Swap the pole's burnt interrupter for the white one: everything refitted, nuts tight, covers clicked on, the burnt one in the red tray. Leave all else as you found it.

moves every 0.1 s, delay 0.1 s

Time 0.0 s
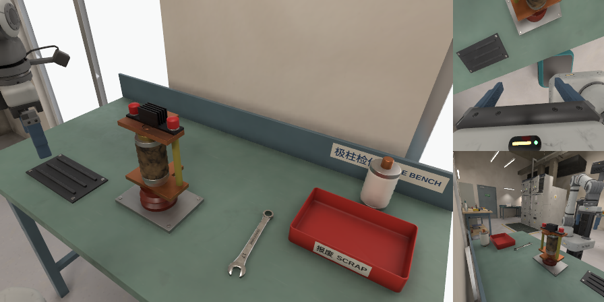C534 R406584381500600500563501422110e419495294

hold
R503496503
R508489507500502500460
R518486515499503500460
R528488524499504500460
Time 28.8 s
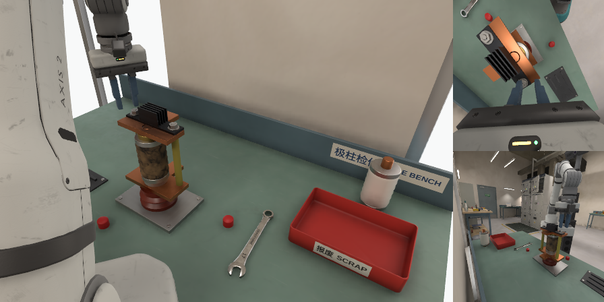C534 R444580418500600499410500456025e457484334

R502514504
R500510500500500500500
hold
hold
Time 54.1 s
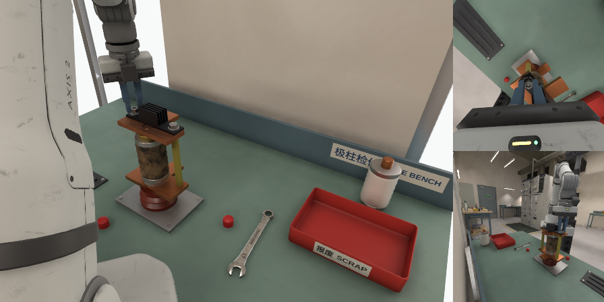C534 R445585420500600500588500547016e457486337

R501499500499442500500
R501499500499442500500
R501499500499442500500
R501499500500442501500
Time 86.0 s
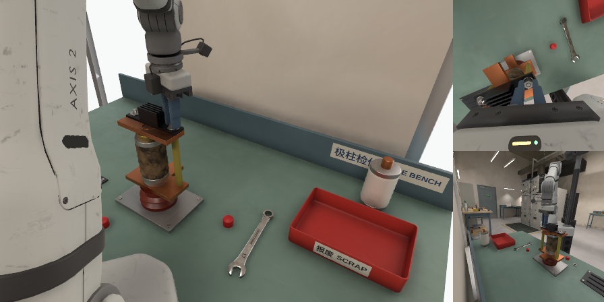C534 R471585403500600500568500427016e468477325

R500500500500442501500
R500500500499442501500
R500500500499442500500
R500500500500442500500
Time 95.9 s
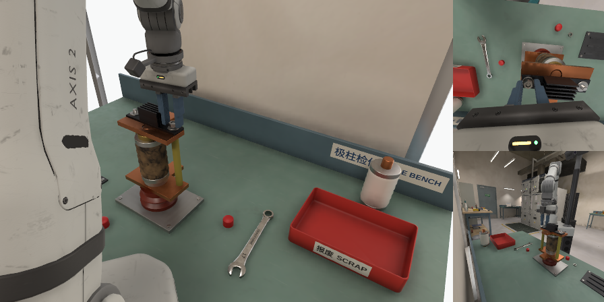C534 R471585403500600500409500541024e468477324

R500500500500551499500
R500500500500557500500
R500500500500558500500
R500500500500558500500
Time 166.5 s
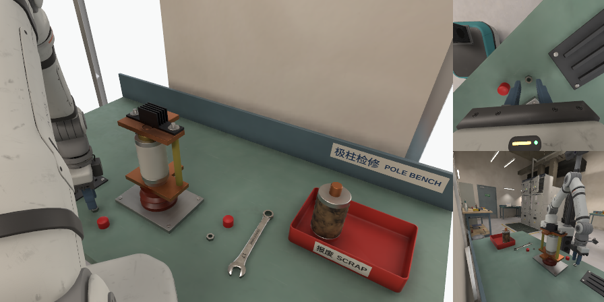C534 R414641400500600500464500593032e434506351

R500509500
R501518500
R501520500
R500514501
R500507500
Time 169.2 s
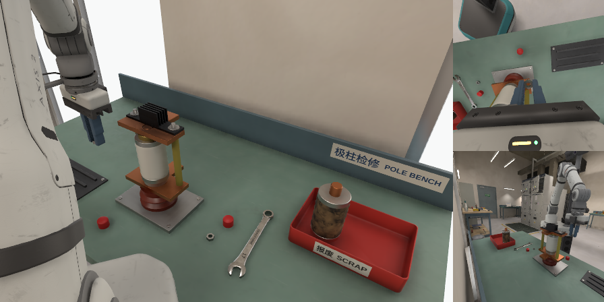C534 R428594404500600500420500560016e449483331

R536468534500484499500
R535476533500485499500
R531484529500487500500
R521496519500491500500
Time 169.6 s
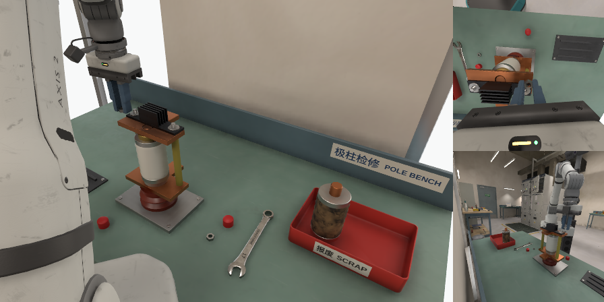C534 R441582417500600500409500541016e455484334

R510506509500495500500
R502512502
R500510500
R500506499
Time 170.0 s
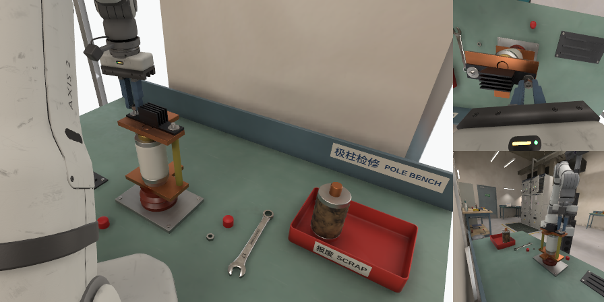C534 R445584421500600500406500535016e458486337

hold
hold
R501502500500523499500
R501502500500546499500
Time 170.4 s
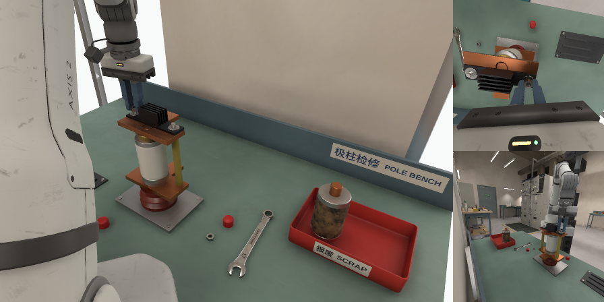C534 R445584421500600500407500536016e458486338

R501503500501558499500
R500503500500559499500
R500503500500560499500
R500503500500560500500
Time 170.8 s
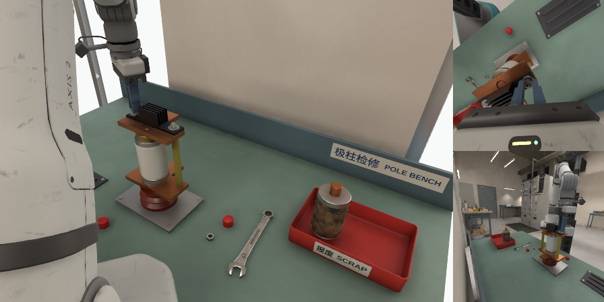C534 R446584421500600500459500591016e458486338

R500502501500560500500
R500502501500560499500
R500502501500560499500
R500502502501560499500
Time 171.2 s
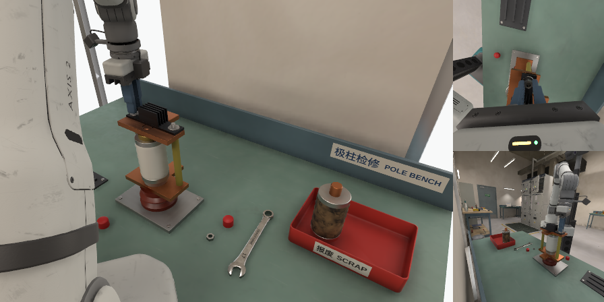C534 R446584420500600500539500592016e458486338

R500502502501560500500
R500502502501560500500
R500502503501560499500
R501502503501560499500
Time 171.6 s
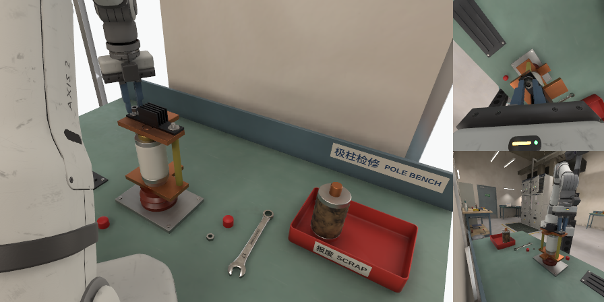C534 R445584420500600500594500534016e458486338

R501502503501559499500
R501502503501559500500
R502502503501560499500
R502501503501560499500
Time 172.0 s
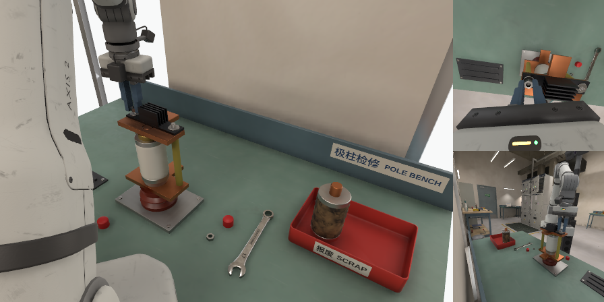C534 R445585420499600500589500455016e457486338

R502501503501560499500
R503500503501560499500
R503500502501560499500
R503499502501560499500
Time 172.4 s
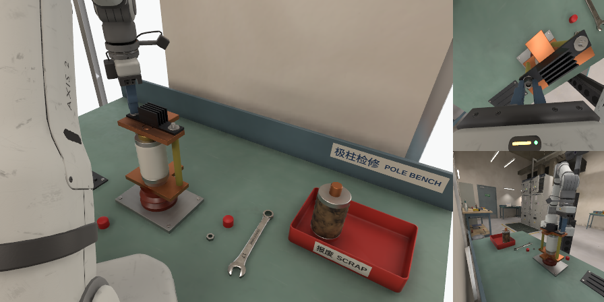C534 R445585420499600500528500404016e457486338

R503498502500560499500
R503498501500560499500
R503497501500560499500
R503497501500556499500
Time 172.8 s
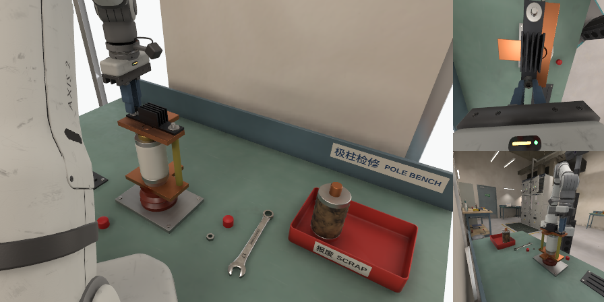C534 R445585421499600500449499414016e458487338

R503497500500537499500
R503497500500516499500
hold
hold
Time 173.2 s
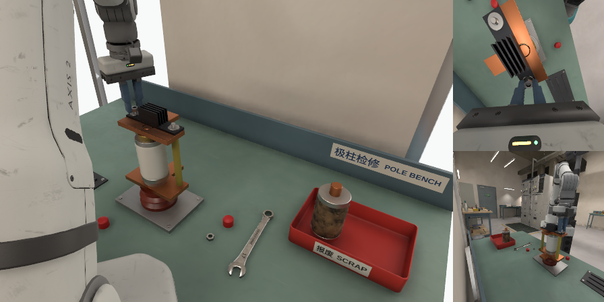C534 R445585421499600500418499443016e458486338

R502497500500500499510
R502497500500500499508
hold
hold
R500500499500497499500
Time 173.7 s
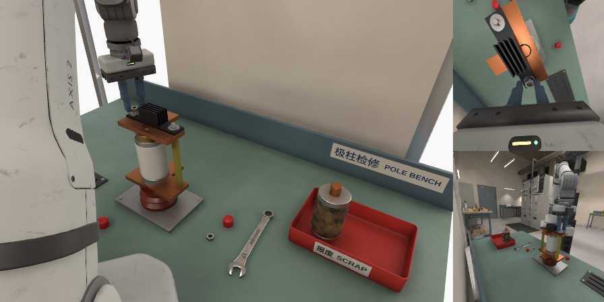C534 R446584421499600500418499443024e458486338

R500500500500478500500
R500500500500457500500
R500500500500445500500
R500500500500442500500
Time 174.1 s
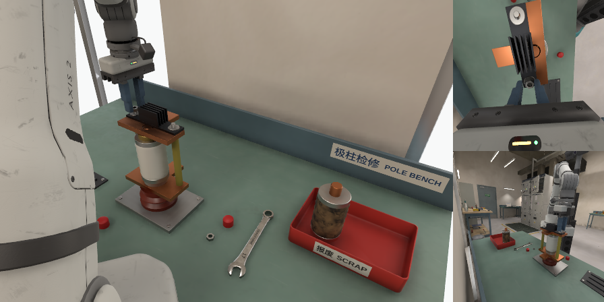C534 R445584421500600500445500417024e458486338

R500499500500442500500
R500500500500442500500
R500500499499442500500
R500500499499442500500
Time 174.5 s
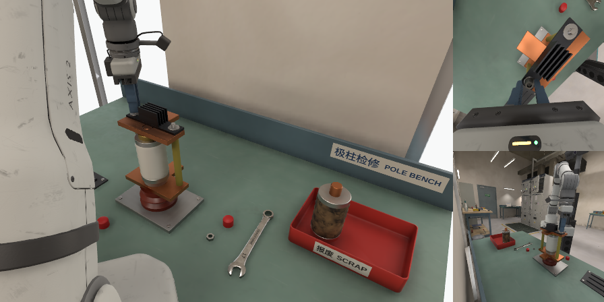C534 R445584421500600500522500402024e457486337

R500500500499442501500
R500500500500442501500
R500500500500442500500
R500500500500442500500
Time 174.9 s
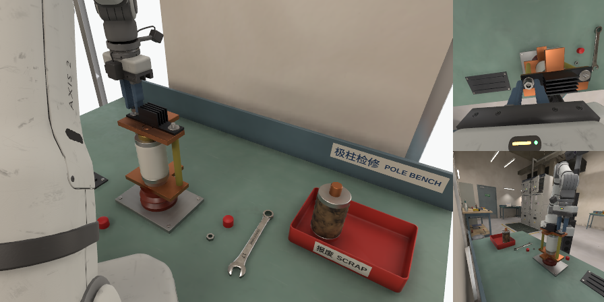C534 R445584421500600500586500448024e458486338

R500500500500442500500
R500500500500442500500
R500499500500442500500
R500500500499442500500
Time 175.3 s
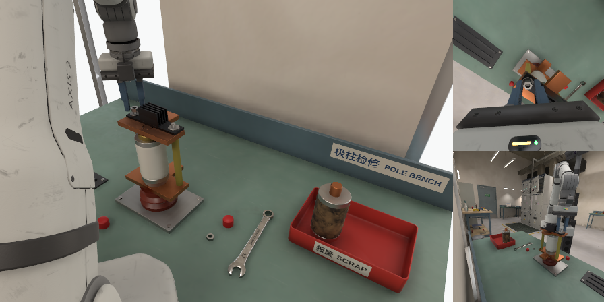C534 R445584421500600500597500526024e458486337

R500500500499442500500
R500500500500442500500
R500499500500442501500
R500500500500442500500
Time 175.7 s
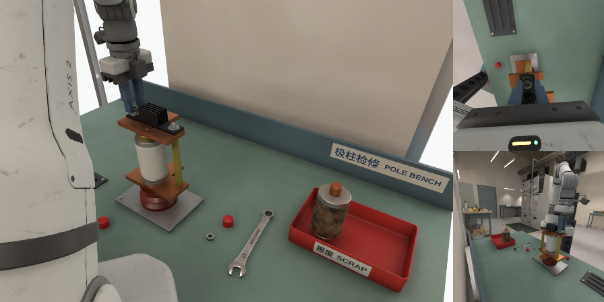C534 R445584421500600500548500588024e457486338

R500500500500442500500
R500500499500442500500
R500500499500442500500
R501500500500442500500
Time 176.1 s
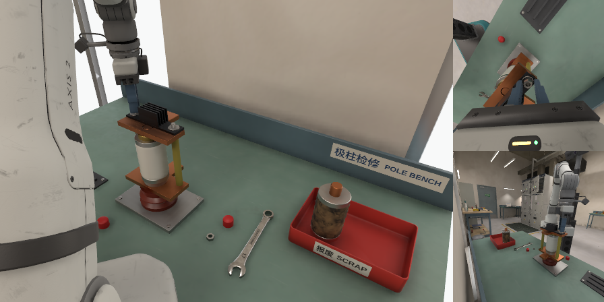C534 R445584421500600500470500595024e458486337

R500500501499442500500
R500500500499446500500
R500500500500464500500
hold
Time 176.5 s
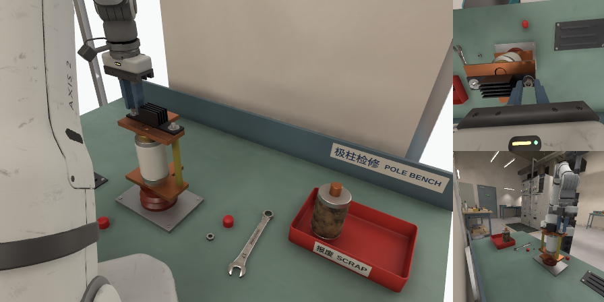C534 R445584421500600500412501548024e457486338

hold
R500500500500500500476
hold
hold
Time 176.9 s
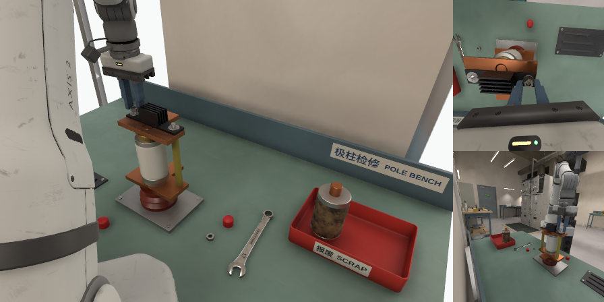C534 R446584421500600500410500543023e457486338

hold
hold
hold
R500500499500504500500
R500500499500523500500
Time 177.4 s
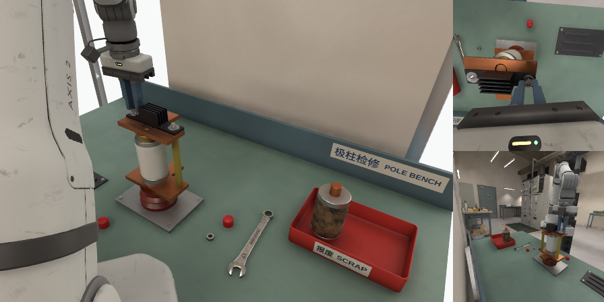C534 R445584421500600500410500543016e457486338

R500500499500543500500
R500500499500555500500
R500500500500558500500
R500500500500558500500
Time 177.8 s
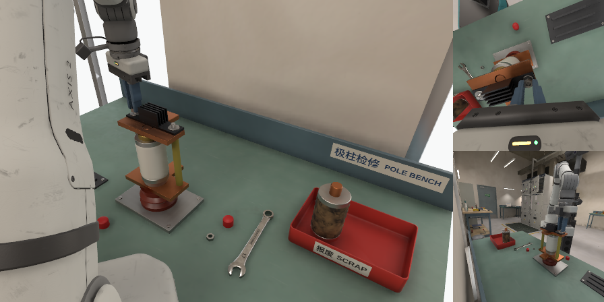C534 R446584421500600500440500580016e458486337

R499500500500558500500
R499500501500558500500
R499500501500558500500
R499500502501558499500
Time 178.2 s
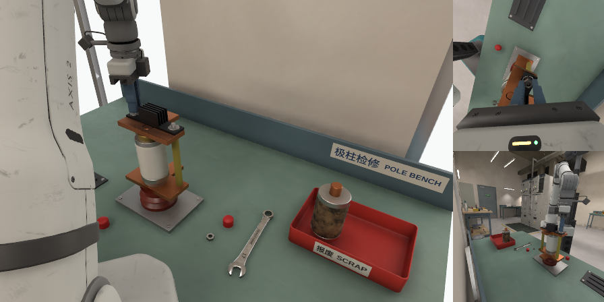C534 R446584420500600500517500599016e458486338

R499500502501558499500
R500500503501558499500
R500500503501558500500
R500500503501558500500
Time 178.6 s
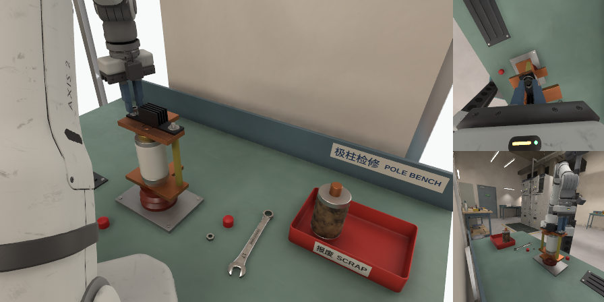C534 R445584420500600499583500556016e457486338

R501500503501558500500
R501500503501558499500
R501500503501558499500
R502500503501558499500
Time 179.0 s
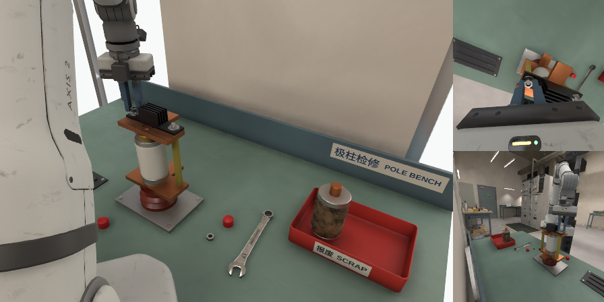C534 R445584420499600499598500479016e458486338

R502500503501558499500
R503500503501558499500
R503500503501558499500
R503500502501558498500
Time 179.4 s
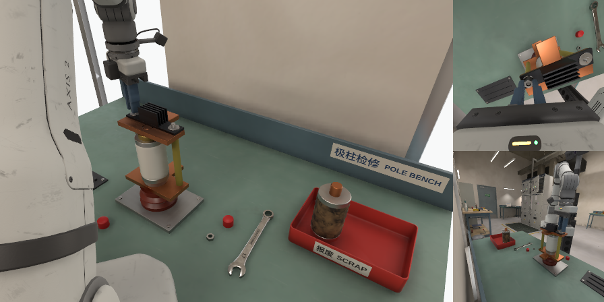C534 R445584420499600499553500415016e458486338

R503500502500558498500
R504500502500558499500
R504500501500558499500
R503500501500558499500
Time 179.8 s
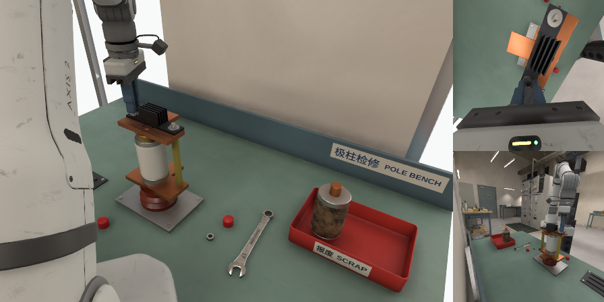C534 R445584421499600500476499403016e457486338

R503500500500555499500
R503500500500536499500
R503500500500515499500
hold
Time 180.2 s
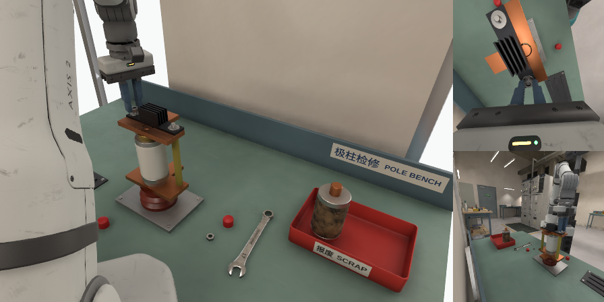C534 R445584421499600500419499442016e458486338

hold
R503500499500499499510
R503500499500499499508
hold
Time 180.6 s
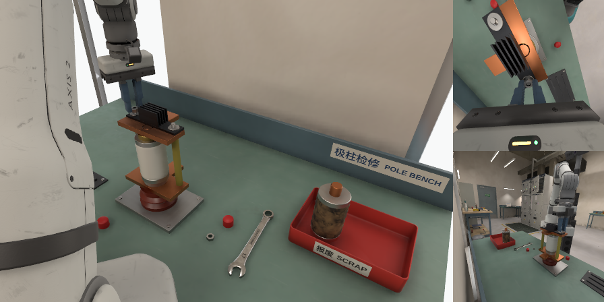C534 R445584421499600500417499444017e458486338

hold
R499500501500496499500
R499500500500478500500
R500500500500457500500
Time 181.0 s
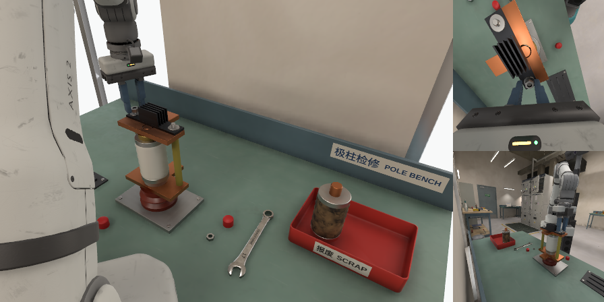C534 R446584421500600500418500442024e458486338

R500499500500445500500
R500499500500442500500
R500500500499442500500
R500500500499442500500
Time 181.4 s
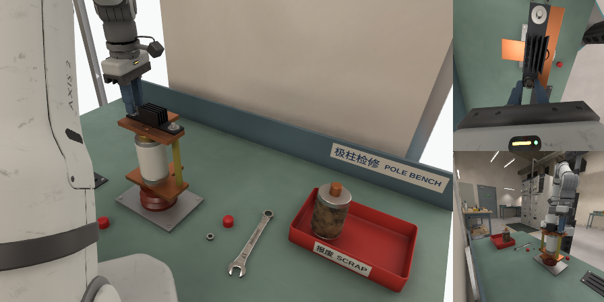C534 R445584421500600500472500404024e457486338

R500500500500442501500
R500500500500442501500
R501500500500442500500
R500500500500442500500
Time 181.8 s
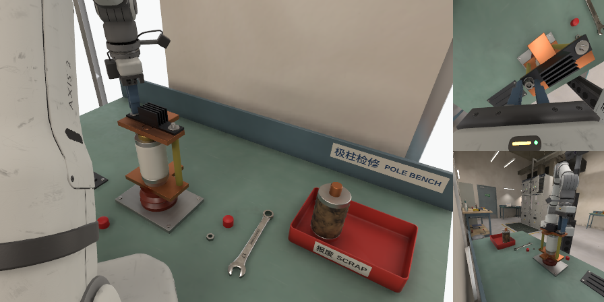C534 R445584421500600500550500413024e458486338

R500500500499442500500
R500499500499442500500
R500500500500442500500
R500500500500442501500
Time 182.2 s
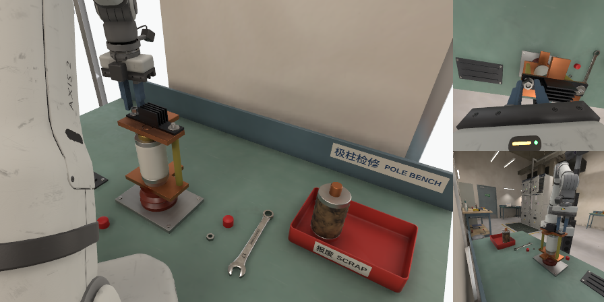C534 R446584421500600500597500476024e457487338

R500500499500442500500
R500500500500442500500
R500500500500442500500
R500499500499442500500
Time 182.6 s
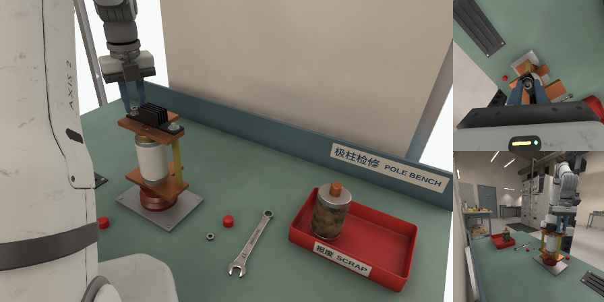C534 R445585421500600500584500554024e457486338

R500500500499442500500
R500500500500442500500
R500500500500442501500
R500499500500442500500
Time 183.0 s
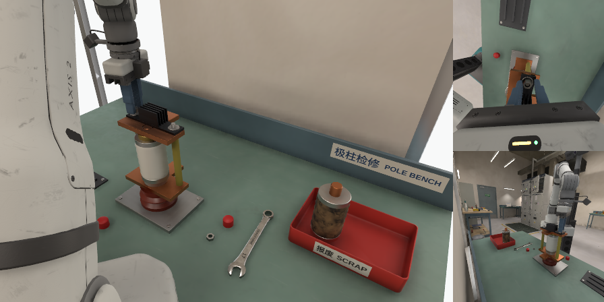C534 R445585421500600500520500598024e457486338

R500500500500442500500
R500500500500442500500
R500500499500442500500
R500500500500446500500
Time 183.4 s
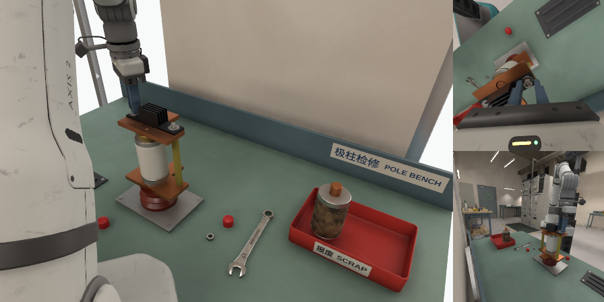C534 R445584421500600500443500582024e457486338

R500500500500464500500
hold
hold
R500499500500500500476
